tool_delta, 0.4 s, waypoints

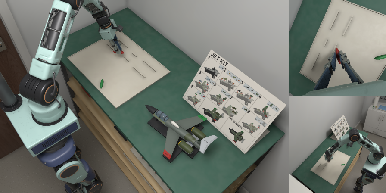R -143 1103 1164, 28 96 3, -14 8 -99, 15. Base. Camera 1203, 0 80 60, 100 0 0

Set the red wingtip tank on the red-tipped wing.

R557595497479505570497
